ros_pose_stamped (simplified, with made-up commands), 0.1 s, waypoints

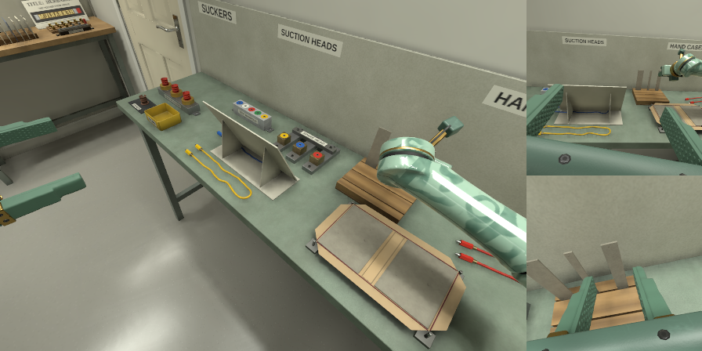R 631 -233 156, 72 -46 -52, -54 -84 0, 43. L 324 338 326, 81 -59 -7, -59 -79 -17, 110. Base. Camera 137 18 540, 69 16 -71, 22 -97 0
right_pose: {position: {x: 0.6309, y: -0.2327, z: 0.1563}, orientation: {x: 0.835, y: -0.245, z: 0.472, w: 0.139}}
right_gripper: {position: 0.0425}
left_pose: {position: {x: 0.3243, y: 0.3376, z: 0.3258}, orientation: {x: 0.674, y: -0.284, z: 0.664, w: 0.155}}
left_gripper: {position: 0.1100}
base: {forward: 0.0000, left: 0.0000, turn_left: 0.000}

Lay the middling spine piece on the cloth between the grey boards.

right_pose: {position: {x: 0.6511, y: -0.2468, z: 0.1415}, orientation: {x: 0.836, y: -0.242, z: 0.473, w: 0.135}}
left_pose: {position: {x: 0.3243, y: 0.3376, z: 0.3260}, orientation: {x: 0.674, y: -0.284, z: 0.664, w: 0.155}}
base: {forward: -0.0004, left: -0.0001, turn_left: 0.001}
